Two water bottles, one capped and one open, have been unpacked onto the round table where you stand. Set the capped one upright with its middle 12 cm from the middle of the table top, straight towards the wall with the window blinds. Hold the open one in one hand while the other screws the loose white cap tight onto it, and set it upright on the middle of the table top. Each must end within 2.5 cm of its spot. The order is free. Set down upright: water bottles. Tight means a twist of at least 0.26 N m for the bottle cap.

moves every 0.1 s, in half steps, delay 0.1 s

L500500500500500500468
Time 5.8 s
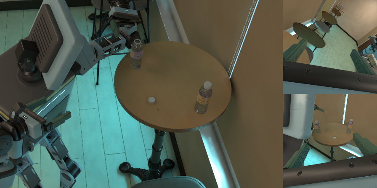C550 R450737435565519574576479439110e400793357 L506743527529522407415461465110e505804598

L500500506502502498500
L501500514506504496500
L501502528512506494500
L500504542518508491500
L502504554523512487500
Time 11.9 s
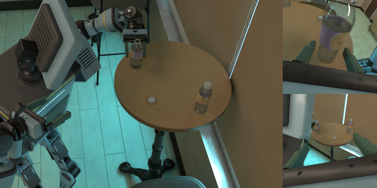C550 R450737435565519574576479439110e400793357 L514805564509537407400500491066e441820618

L501522476502500500497
L501512482
L502504488500498500497
hold
L500502498500500500497
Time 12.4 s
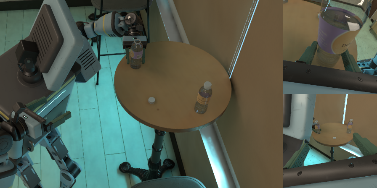C550 R450737435565519574576479439110e400793356 L515810559509537408401500490060e440821617

hold
L500500500500500500497
hold
L500500502500500500497
hold
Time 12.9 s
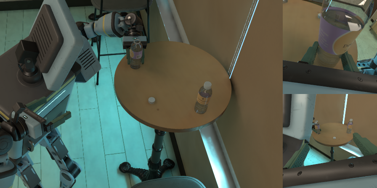C550 R450737435565519574576479439110e400793356 L515810559509537408400500490053e440821617

L500500500500500500497
hold
hold
L500500500500500500497
hold
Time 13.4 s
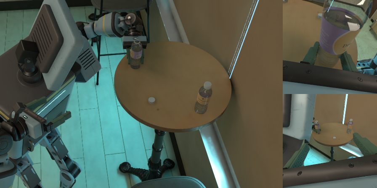C550 R450737435565519574576479439110e400793356 L515810559509537408400500490049e440821617

hold
L500492500
L500482500
L500470500
L500462500
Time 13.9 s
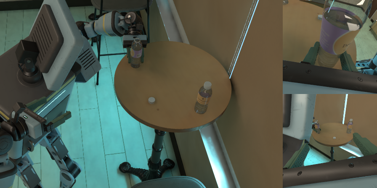C550 R450737435565519574576479439110e400793356 L515808559509538408401500490049e440820617

L500466500
L500476500
L500486500
hold
hold
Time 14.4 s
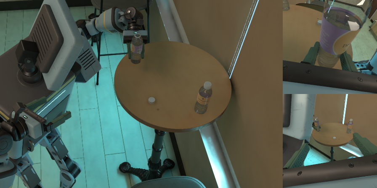C550 R450737435565519574576479439110e400793356 L515801559509538408400500490049e443818618

hold
R510506506500500502468 L501500486
R522514513500500504500 L499500470500502500500
R537526523498498506500 L498500448500506500500
R551536534498498508500 L499500428500506500500e520490505
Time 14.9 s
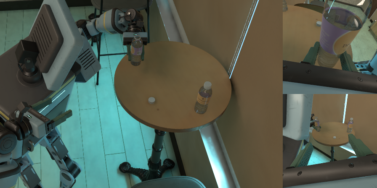C550 R453739437564520574577481439081e402793357 L514801554508538408400500491049e444818618

R563542540498498510500 L499502412500506500500
R568546543498498510500 L498500404500508500500
R570550545498496512500 L498502402498508500500
R570548545496496512500 L498500402498506500500
R570548547496498512500 L498500400500506500500e568462501
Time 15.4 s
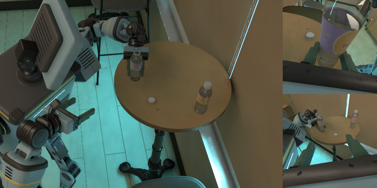C550 R471752449559529576581487442078e414795362 L514802529502537407400500498049e454815619

R568548547498498512500 L496500400500508500500e574456499
R568548545498498512500 L496502402498508500500e580452491
R568548543498498510500 L500500402498506500500e587448483
R570552545498498512500 L498504402500508500500
R568544547496498510500 L498498402500508498500
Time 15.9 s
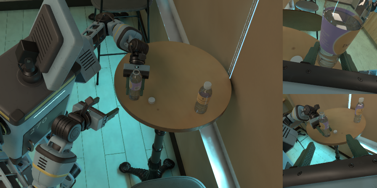C550 R490765461553537576583494445078e428798372 L514802502495537407400500505049e475803617

R565542540496498510500 L499500410500506500500
R555538536498498508500 L499500420498504500500
R539528525498498506500 L500500440498504500500
R525518517500500504500 L499500462
R512508508500500502500 L501498482
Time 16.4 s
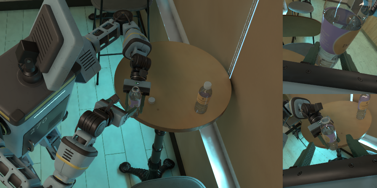C550 R505775471548544576585499447078e438799382 L513802481490537408401500511049e498790606

hold
L500500500500500498500
hold
hold
R504506506500500500497
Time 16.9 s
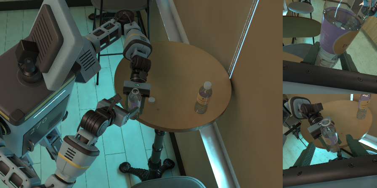C550 R506776472548544576585500447078e439799383 L513802480490537408401500511049e500788605

R509516516500500500496
R517528529
R523538539500500500497
R526542545
R526540547500500500497
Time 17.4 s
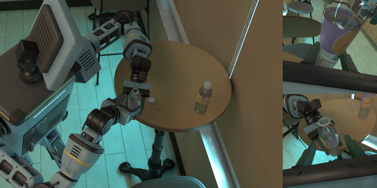C550 R510782479548544576585500447071e442801387 L513802480490537408401500511049e500788605

R524534541
R519526533500500500497
R513516521
R508506512500502500497
R504502504
